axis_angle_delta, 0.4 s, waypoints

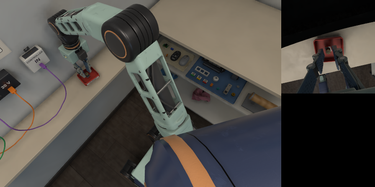R 551 -49 51, 0 0 -100, 0 -100 0, 25. Base. Camera 44 178 756, 28 -37 -89, -79 -61 0

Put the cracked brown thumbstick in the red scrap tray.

position: -1.2 0.0 6.1; rotation: 0.52 0.83 0.19 0.1; gripper: 6.0
base: 0.0 0.0 0.0
